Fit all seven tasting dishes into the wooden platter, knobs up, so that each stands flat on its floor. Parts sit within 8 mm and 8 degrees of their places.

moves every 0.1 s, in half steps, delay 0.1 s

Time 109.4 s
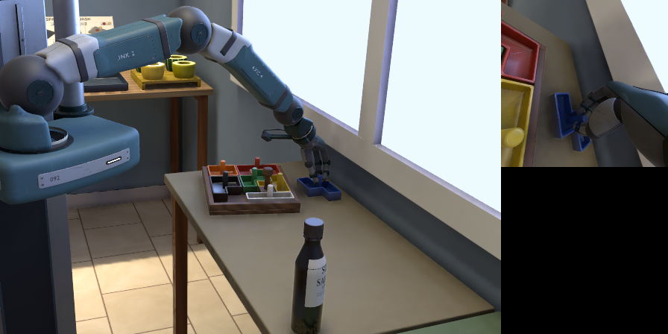C521 R551650633523596485556500583012t515534624i524561625m506561625e468547572

Rt500498500m500496500
Ri500495500m500501500
Rt500503499i500499499m500499499
Rt501510498i499499499m500498499
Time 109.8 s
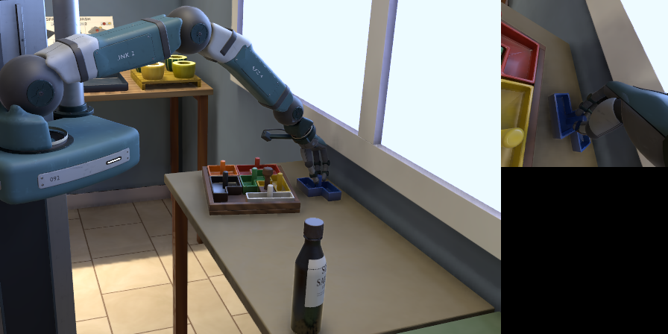C521 R551650633523596485556500583010t515533624i524556626m506558625e468547573

Rt501511497m500496498
Rt501507499m500497499
Rt500507498i500497499m500496498
hold
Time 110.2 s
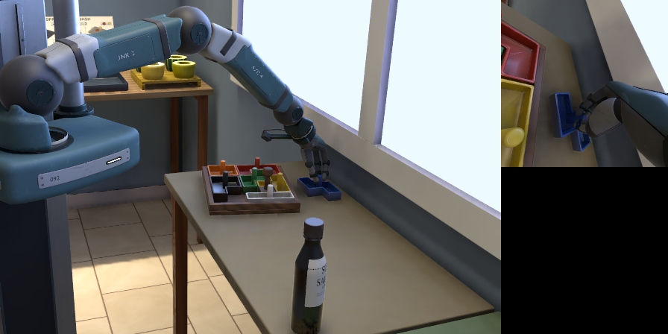C521 R551650633523596485556500583007t515536624i524557625m506558625e468547573

hold
Rm500495498
hold
R502500498
Rt500508498i499496499
hold
Rt501508497
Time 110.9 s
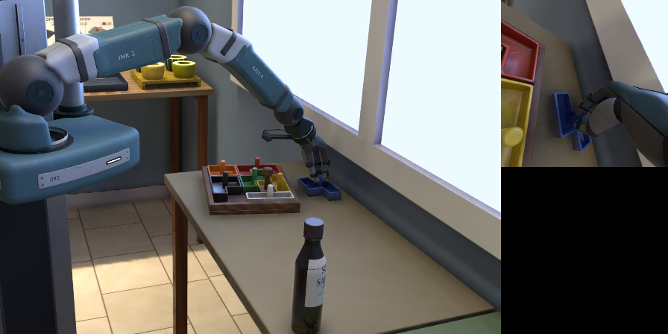C521 R551650633523596485556500583007t515536624i524557625m507558625e468547572

hold
R498496500t501509497m499494498
R496480498
R494456499
R492428497t500510497i499495498m500494497
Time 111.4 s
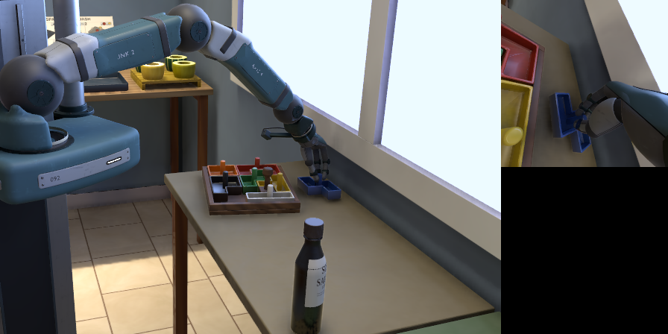C521 R550647633523596485556500583006t516536624i524557625m506558625e467544572

R487410493
R485402488
R483408478500502500500i499496499
R484432447500506500500
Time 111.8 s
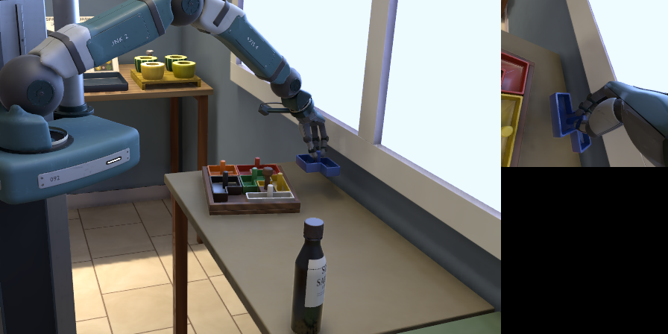C521 R548630631523596485556499583006t516536624i524556625m506558625e464532570

R483458415502510498500
R483480395502512498500
R483492395502512498500
R487500415500510498500
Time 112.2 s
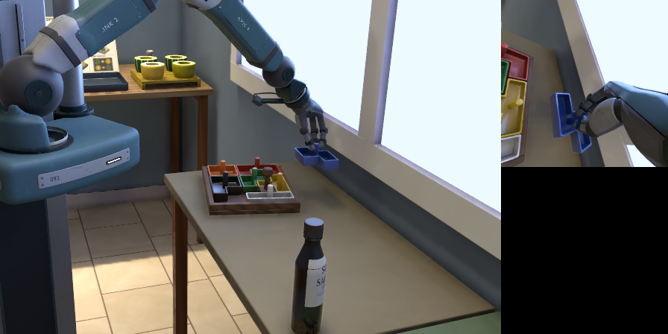C521 R544622614523596485561497579006t516536624i524556625m506558625e459518561

R493500438500508498500
R499500468
R500500486500502500500
hold
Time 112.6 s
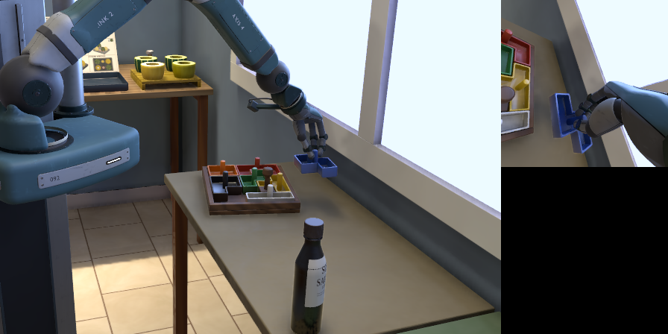C521 R543623604524596484565496576006t516536624i524556625m506558625e458512555

hold
B500500499
R500498500 B500500490
B500500472
